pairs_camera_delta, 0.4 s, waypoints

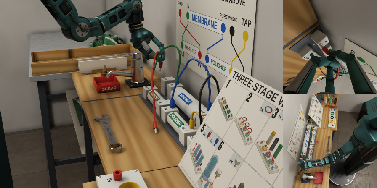R 73 -140 1513, 62 76 -19, 47 -55 -69, 8, tips 0 18 127, 8 5 152, -8 5 151. Base. Camera 538, -3 -94 -34

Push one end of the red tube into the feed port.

position x=+35 y=+15 z=-15 rotation rx=-9.9 ry=-1.2 rz=-7.6 grip=+2 thumb thumb_x=+0 thumb_y=-1 thumb_z=+1 index index_x=-19 index_y=-11 index_z=-12 middle middle_x=+17 middle_y=-10 middle_z=-11 | base forward=+0 left=+0 turn_left=+0.0
